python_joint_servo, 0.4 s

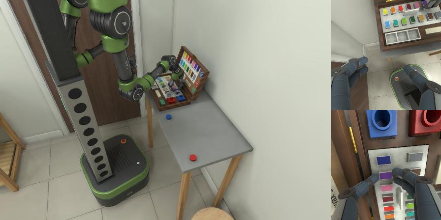R joints -20 3 97 -22 -68 -144, 516 -101 839, -5 1 -100, -97 25 5, 31, tips 0 -24 145, 12 24 146, -12 24 147. L joints 8 -31 133 43 -100 50, 333 154 912, 48 -14 -87, -47 -88 -12, 78, tips 0 48 145, 12 -47 147, -12 -47 146. Torso joints 679. Base. Camera -208 -986 1700, 43 59 -68, 82 -57 2
right.servo_j([-0.344, 0.048, 1.684, -0.376, -1.194, -2.507])
right.gripper.move(0.031)
right.move_thumb(0.000, -0.024, 0.145)
right.move_index(0.012, 0.024, 0.146)
right.move_middle(-0.012, 0.024, 0.147)
left.servo_j([0.141, -0.546, 2.325, 0.748, -1.752, 0.878])
left.gripper.move(0.078)
left.move_thumb(0.000, 0.048, 0.145)
left.move_index(0.012, -0.047, 0.147)
left.move_middle(-0.012, -0.047, 0.146)
torso.move(0.679)
base.move(0.000, 0.000, 0.000)

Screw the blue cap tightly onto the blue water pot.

right.servo_j([-0.342, 0.049, 1.740, -0.369, -1.247, -2.526])
right.gripper.move(0.034)
right.move_thumb(0.000, -0.026, 0.145)
right.move_middle(-0.012, 0.025, 0.147)
left.gripper.move(0.079)
